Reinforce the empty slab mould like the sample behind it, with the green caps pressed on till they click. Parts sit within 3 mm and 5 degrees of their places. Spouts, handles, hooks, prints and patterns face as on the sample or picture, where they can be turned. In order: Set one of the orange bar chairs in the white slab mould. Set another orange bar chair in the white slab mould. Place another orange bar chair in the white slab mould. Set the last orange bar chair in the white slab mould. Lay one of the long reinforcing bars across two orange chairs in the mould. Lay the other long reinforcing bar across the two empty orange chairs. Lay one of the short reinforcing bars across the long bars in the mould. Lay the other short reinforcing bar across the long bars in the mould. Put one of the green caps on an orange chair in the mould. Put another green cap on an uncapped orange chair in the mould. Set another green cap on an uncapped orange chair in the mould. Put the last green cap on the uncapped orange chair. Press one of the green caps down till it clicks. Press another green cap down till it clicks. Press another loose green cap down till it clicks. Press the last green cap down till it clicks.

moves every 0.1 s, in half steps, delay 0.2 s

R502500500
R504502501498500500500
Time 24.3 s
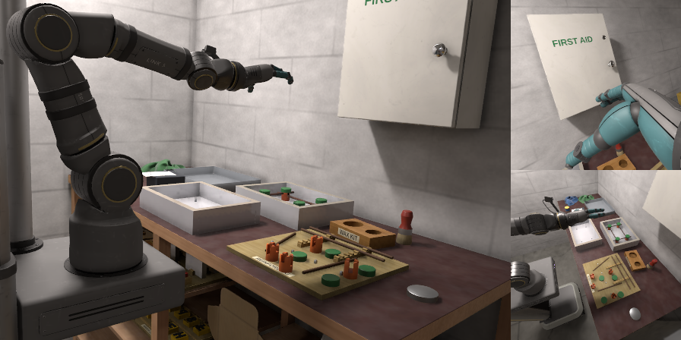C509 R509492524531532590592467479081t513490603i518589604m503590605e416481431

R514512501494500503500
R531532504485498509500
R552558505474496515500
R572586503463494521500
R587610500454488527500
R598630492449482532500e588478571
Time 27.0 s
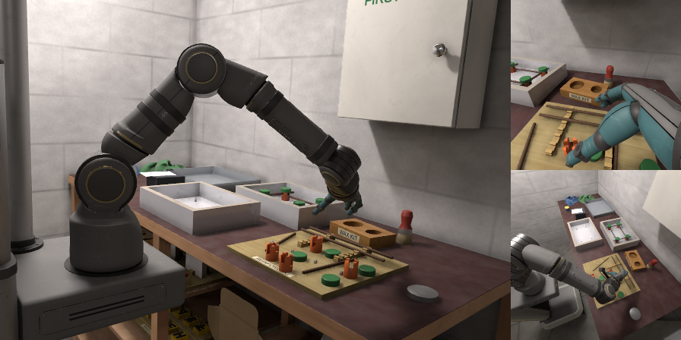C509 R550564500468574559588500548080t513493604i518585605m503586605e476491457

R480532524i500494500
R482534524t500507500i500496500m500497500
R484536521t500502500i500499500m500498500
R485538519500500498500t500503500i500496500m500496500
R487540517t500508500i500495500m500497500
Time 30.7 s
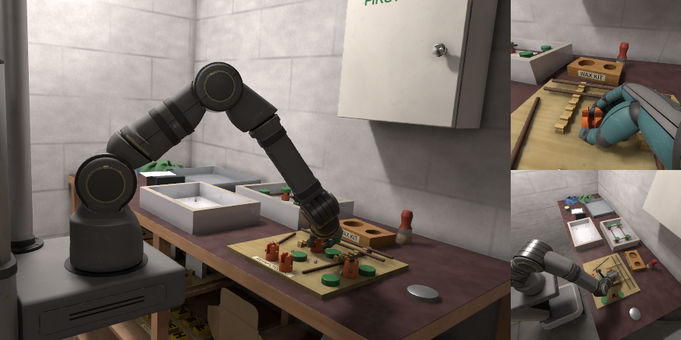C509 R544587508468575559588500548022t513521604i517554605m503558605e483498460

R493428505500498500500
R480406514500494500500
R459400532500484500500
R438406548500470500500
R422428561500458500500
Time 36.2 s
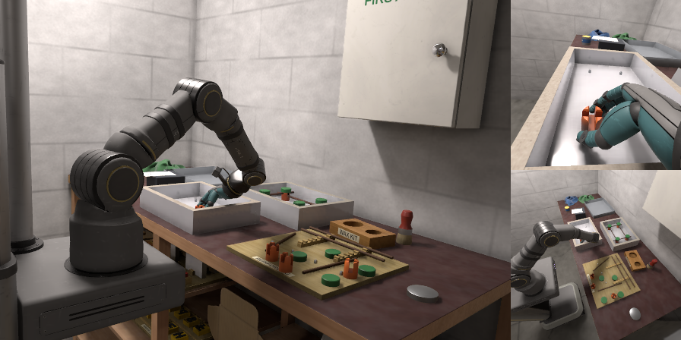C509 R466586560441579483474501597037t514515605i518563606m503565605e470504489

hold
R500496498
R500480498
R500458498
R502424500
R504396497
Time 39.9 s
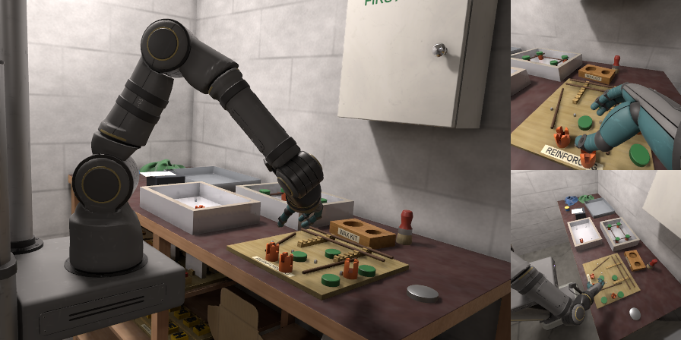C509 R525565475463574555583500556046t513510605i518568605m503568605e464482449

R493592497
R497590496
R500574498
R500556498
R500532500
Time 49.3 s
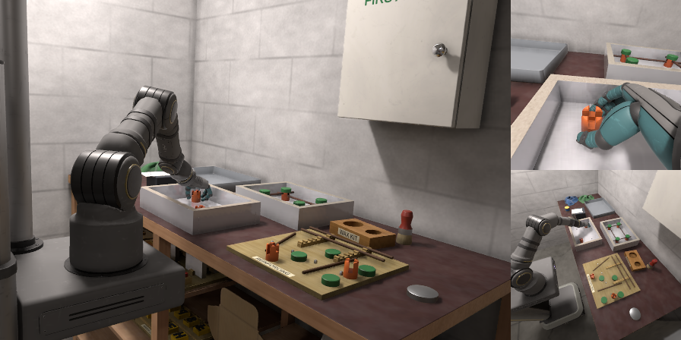C509 R457586610479578558595501532037t513514605i518564606m503563605e444510505

hold
Rm501503500
R500490498m501500500
R500472498m500497500
R505442493m500494501
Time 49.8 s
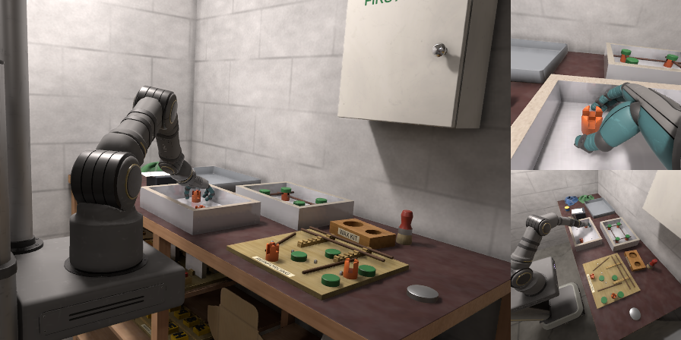C509 R457586610479578558595501532049t513510605i518568605m504575605e444510505

R513414483500502500500
R527400460500506500500
R544402431498514502500m500498500
R561420403496526503500
R572442385496538503500
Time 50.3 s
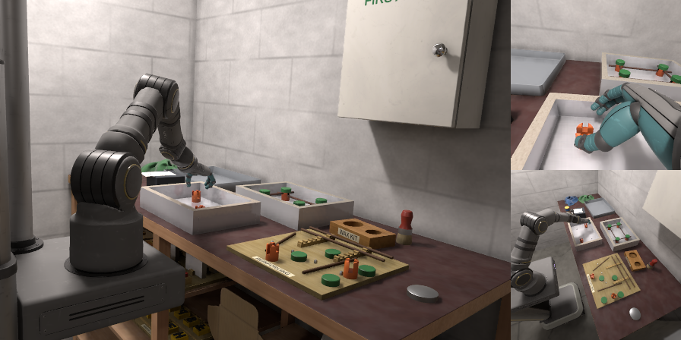C509 R459573607480578559595501530046t513510605i518568605m504569606e446504500

R579464376494548501500
R582480371494552501500
R583490369494554501500
R583496369494554503500
R583500369493556503500
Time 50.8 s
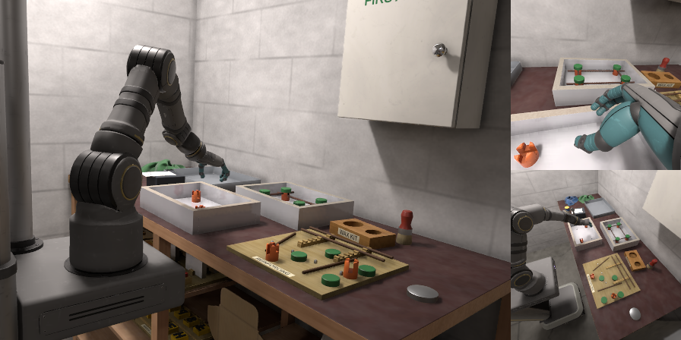C509 R473563585495580560600503504046t513510605i518568605m504568606e446489486

R584500370493556503500
R584500370492556501500
R584500370492556501500
R584500370494556501500
R584500370494556503500
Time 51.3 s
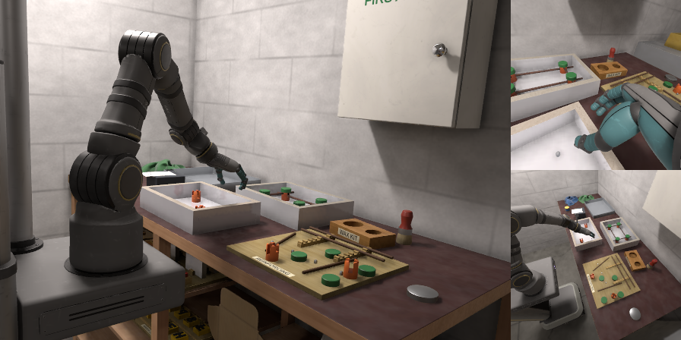C509 R490563559515582555595504468046t513510605i518568605m504568606e445483476

R584500370494554503500
R584502370493554503500
R584500372492554501500
R584500372492554501500
R584498374494554501500
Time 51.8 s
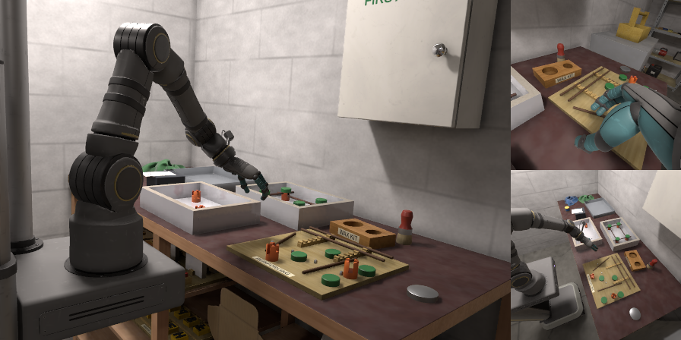C509 R506563533532584543576504436046t513510605i518568605m504568606e446480469

R584500372494554501500
R584500372494548501500
R586500370494540501500
R586500370496528501500
R588502370
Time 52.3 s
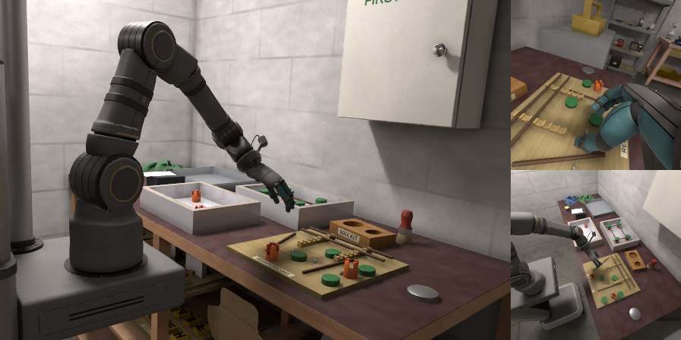C509 R523563508544586526549501413046t513510605i518568605m504568606e449480466

R585506368500508500500
R585514368
R581524375e525506493
R573540389
R557550414
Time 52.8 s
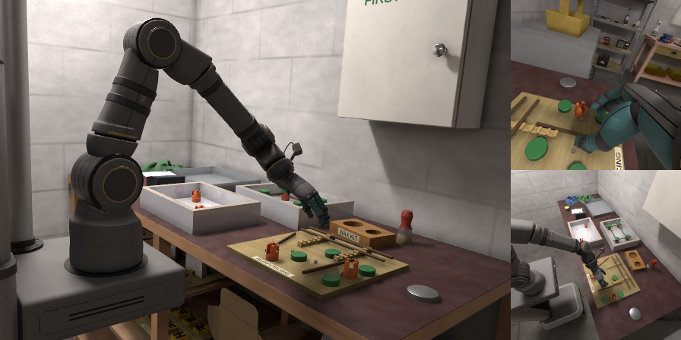C509 R540565482546586521540501408046t513510605i518568605m504568606e452480462

R538554442
R520544468
R510528486
hold
hold
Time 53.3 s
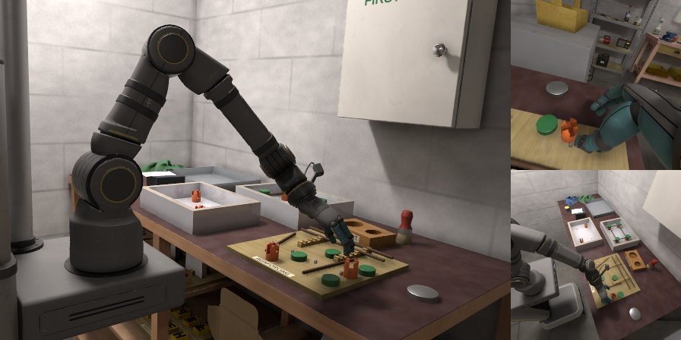C509 R550574468546586521540501408046t513510605i518568605m504568606e459482463

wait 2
R500500500
R502502502
R516510509
R532522517498500500500
R541544521
R541560521
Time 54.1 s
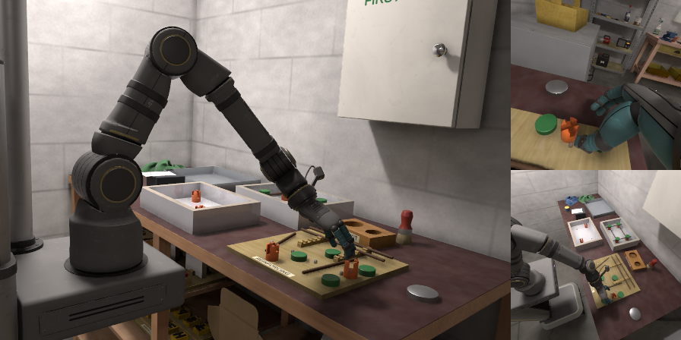C509 R550575468546586521540501408046t513510605i518568605m504568606e460483465

R529564513
R516554507
R506534501
hold
hold
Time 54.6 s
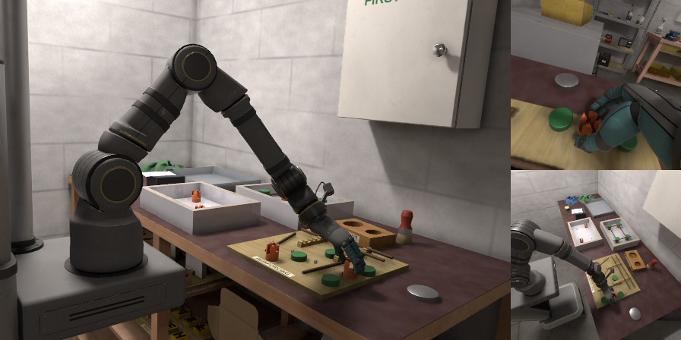C509 R557585471546587520540500408046t513510605i518568605m504568606e469490471

hold
R500500500
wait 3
R500500500
hold
hold
R500500500t500505500i500495500m500495500
hold
Ri500495500m500494500
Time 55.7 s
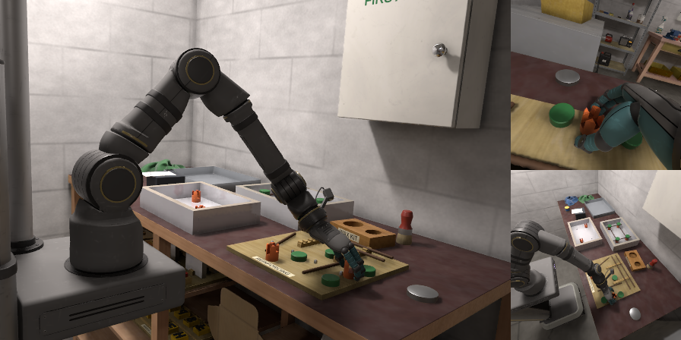C509 R557587471546587520540500408046t513510605i518568605m504568606e470491472

R500500500t500504500i500495500m500494500
Rt500504500i500495500m500494500
Rt500504500i500495500m500494500
Rt499505500i500494500m500494500
Rt499505500i500494500m500494500
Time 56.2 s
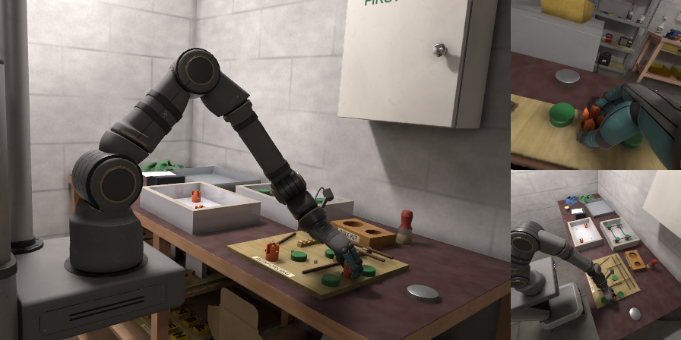C509 R557587471546587520540500408030t513517605i518560605m504559606e470491472

Rt500501499i500498499m500498499
Rt500507499i500497499m500498499
Rt501512497i500494498m500496498
Rt501516496i499492498m500495498
R500500500
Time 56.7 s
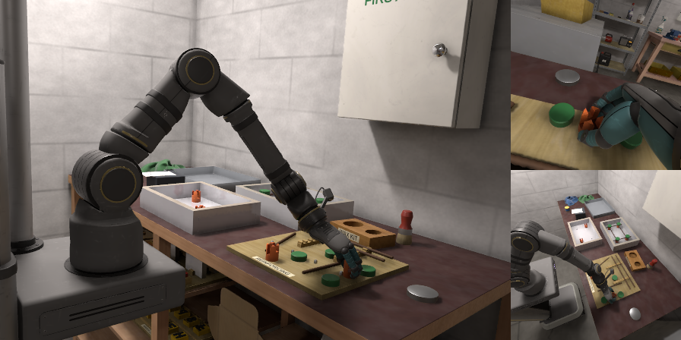C509 R557587471546587520540500408025t513518605i518556605m504556606e470491472

Ri499490498m500493498
hold
hold
hold
R500480500
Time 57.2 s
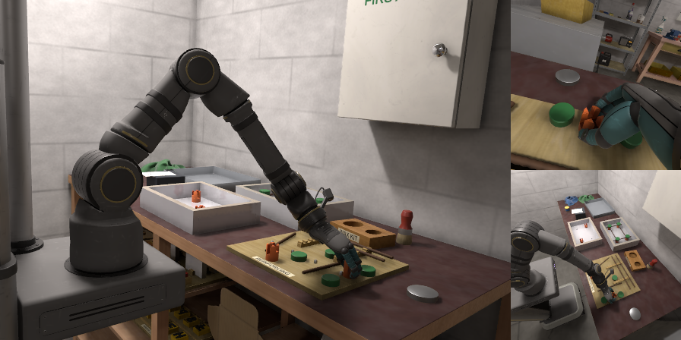C509 R557588471546587520540500408024t513520604i517556606m503556606e470491472

R498460502
R493426507
R481404520500498500500
R461396542500496500500
R437404567500490500500
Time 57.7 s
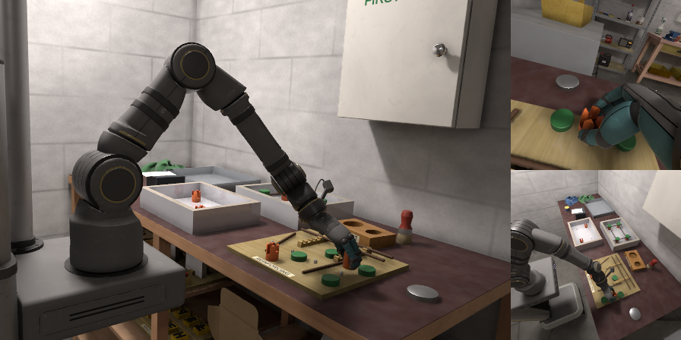C509 R556581472546587520540500408024t513519604i517556606m503555606e468489470

R416428587498484500500
R405450599498478500500
R398472607498474502500
R396484609500472502500
R395494611500470502500
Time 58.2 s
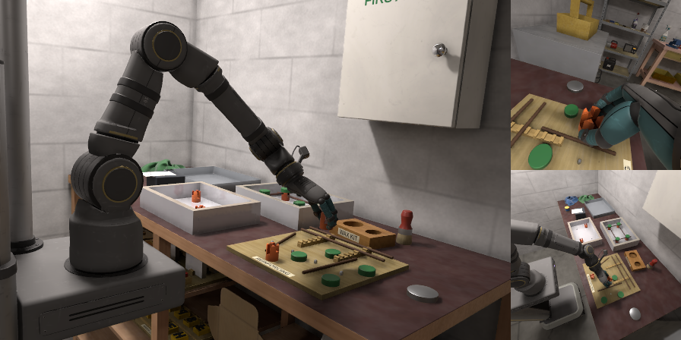C509 R542565486544587524548499412024t513519604i517556606m503555606e455481463

R395498611500470500500
R395500611498470500500
R395500611500470500500
R395500611500468500500
R395500611500468502500
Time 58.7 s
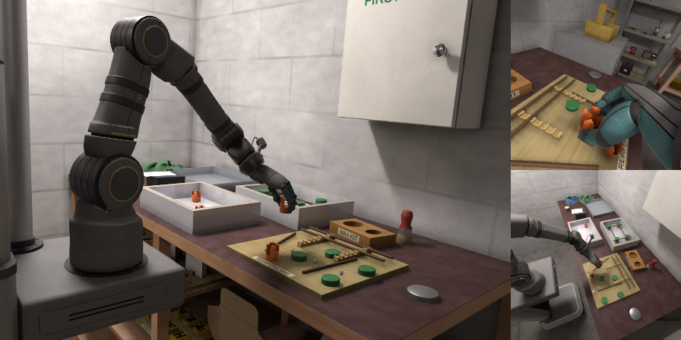C509 R521564509539587531565499424024t513519604i517556606m503555606e447478462

R395500611500468502500
R395500611498470502500
R395500611500470500500
R395500611500470500500
R395500611500468500500
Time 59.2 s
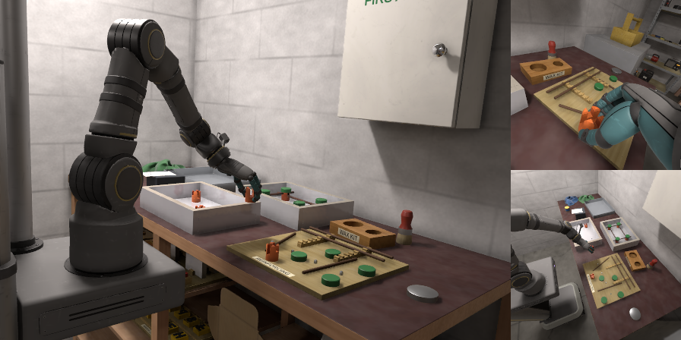C509 R500564531531587538579499439024t513519604i517556606m503555606e444479466

R395500611500468500500t499514497i500491497
R395500611500468500500e488522555
R397500611500470500500e484526558
R395498613500470502500
R397498611500470502500
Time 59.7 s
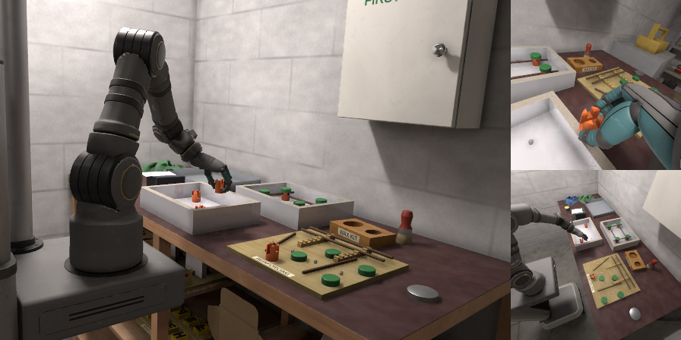C509 R479564553523587543590498457024t512519605i518555605m503555606e443482475

R395500611500468502500t502515497m500495498
R397504611500470500500
R397512611500472500500
R400520608500476500500
R408536598500482500500
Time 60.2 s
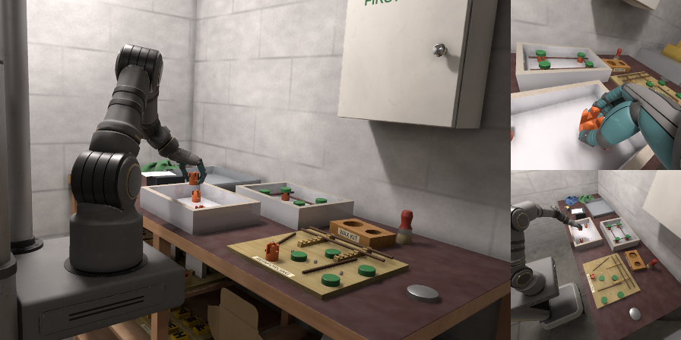C509 R457564576513588546597498476024t512519605i518555605m503555606e440489487

R422550584
R445556557502494500500
R468554534
R486538515
R497520505t503515497
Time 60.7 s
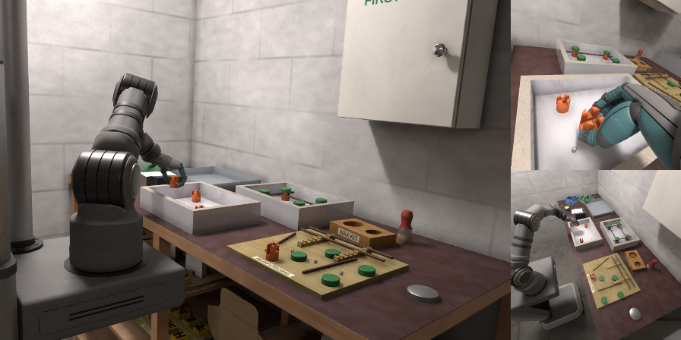C509 R441572593509588547599498486024t512519605i518555605m503555606e434504502

hold
hold
hold
hold
hold
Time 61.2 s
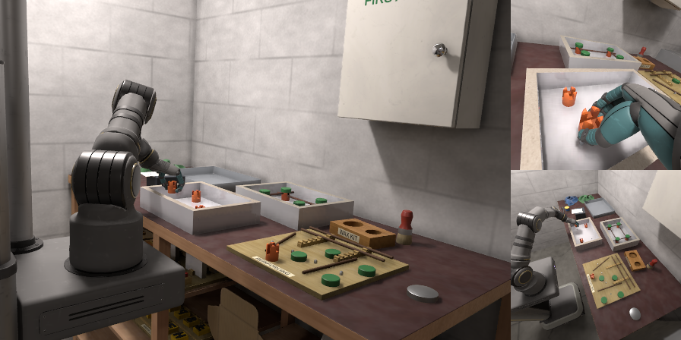C509 R440576595508588547599498486024t514519605i518555605m503555606e433508504

hold
R504498497
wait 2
R502498500
Rt500515496
hold
R502500498500500502500
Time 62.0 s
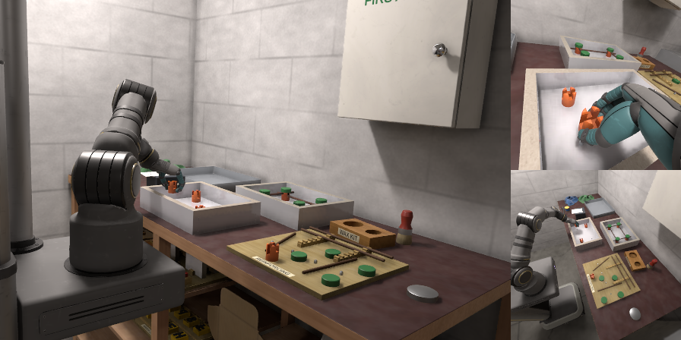C509 R440576594508588548599498486023t514519605i518555605m503555606e433508504

R498512498503500504500
R496524499503498506500
R494538499505498505500
R496542499503498506500
R498538500
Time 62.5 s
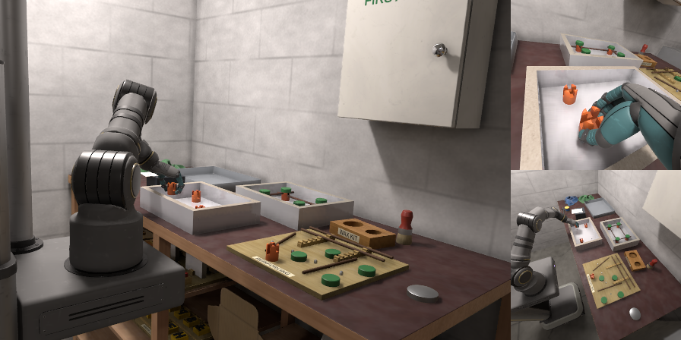C509 R439578595507587548599500487023t513519605i518555605m503555606e433508504

R500532500
R500526500
R500522498
R502514498
R502508498
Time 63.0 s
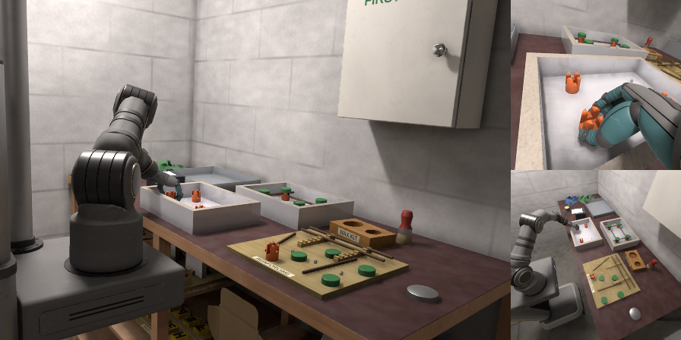C509 R438585595505587550599502487023t513519605i518555605m503555606e433510506

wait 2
Rt501507499i499495499m500497499
Rt500500501i500500501m500500501
Rt500499500i500501500m500501500
Rt500499500i500502500m500502500
Rt500499499i500502499m500503500
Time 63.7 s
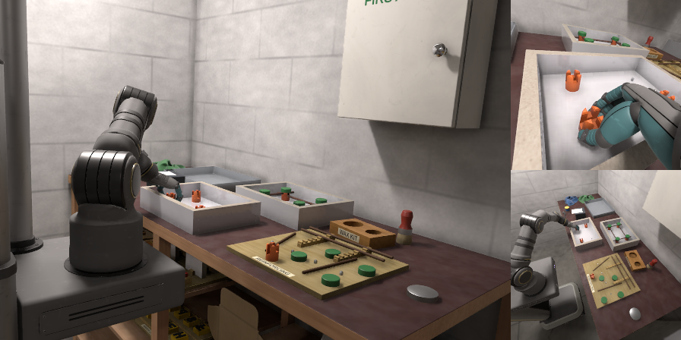C509 R438586595505587550599502487025t513518605i518556606m503555606e433511506

Rt500498499i500503499m500504500
Rt500493499i500509500m500511500
Rt500492500i500510500m500517500
Rt500495500m500517500
Ri500504500m500514500
Rm500509500
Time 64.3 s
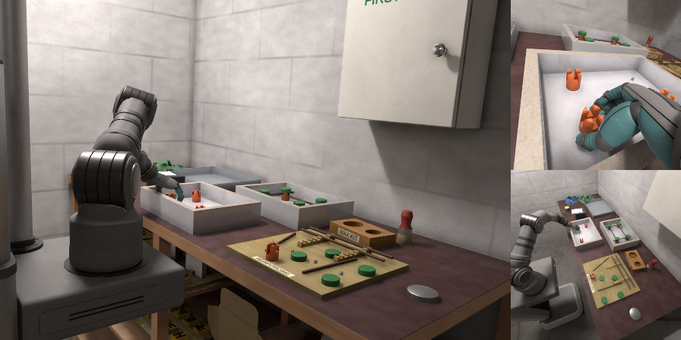C509 R438587595505587550599502487039t513512604i518565605m503562604e433511506

Rm500506501
R502490500m500503501
R502472500m499502501
R504446499m499499501
R504416497m500495500
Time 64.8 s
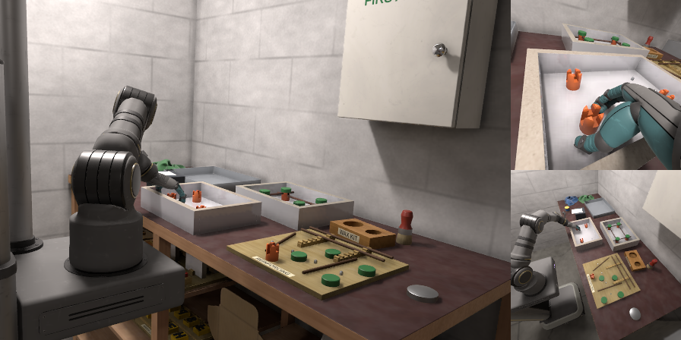C509 R438586594505587549599502487049t513510604i518568605m504574605e433511506

R515402481502502500500m500494500
R530400456502504500500m500495500e512424447
R549416424500510500500
R566438398500518500500
R578460382498528500500
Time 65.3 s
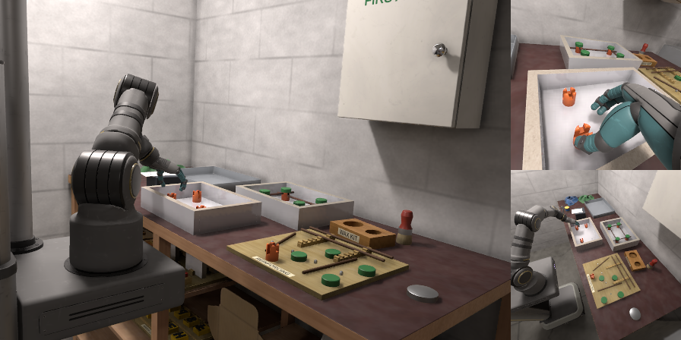C509 R440572592505586550599502487047t513510604i518568605m503570605e435503501

R582478373498536500500
R584488370498540500500
R583496369498542500500
R585498368498542498500
R585500368498544498500
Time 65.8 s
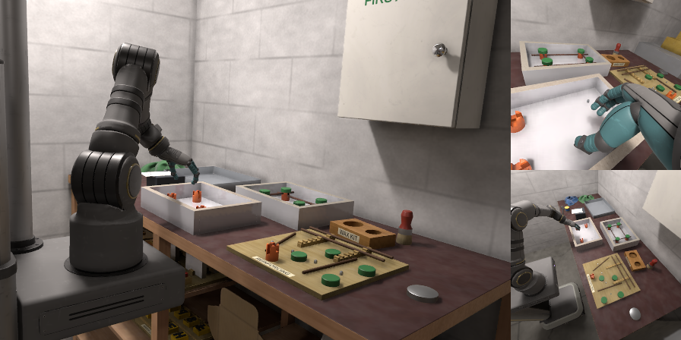C509 R454563571513586548595502470046t513510604i518568605m503569605e438488486

R585500368498544498500
R585500368498544500500
R587500368498542500500
R585500368498542500500
R585500368498542498500
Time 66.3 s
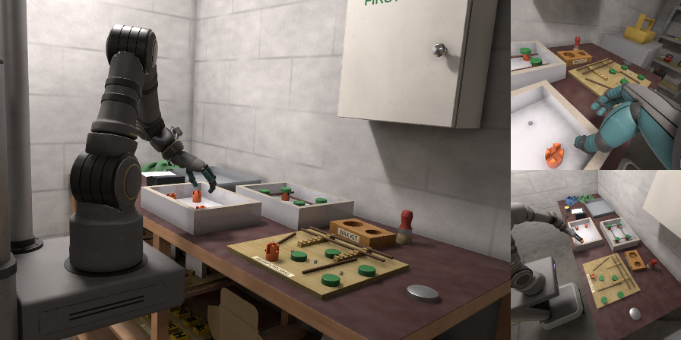C509 R471563545527587542583502444046t513510604i518568605m503569605e440481472

R584500370498542498500
R584502370500542498500
R584504372500542500500
R584508372500542500500
R586514372498540500500
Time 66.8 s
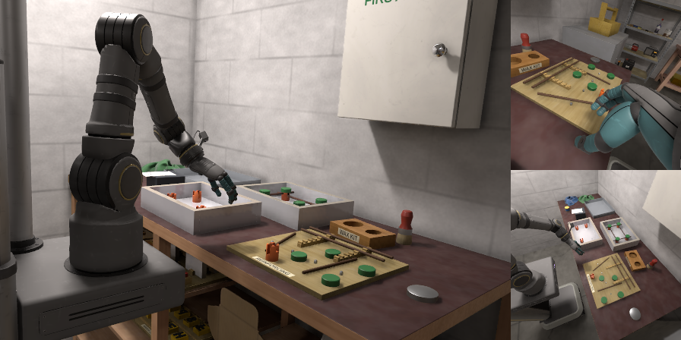C509 R488563519538587533564501423046t513510604i518568605m503569605e439477461

R581526379498534500500
R573540391498524500500
R555550414
R536554442500508498500
R518544468
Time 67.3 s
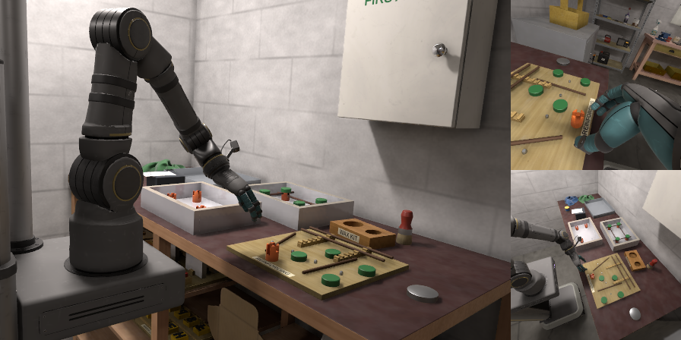C509 R504567494544587522543501410046t513510604i518568605m503569605e440476455

R508528486500502500500
R503514495
hold
hold
hold
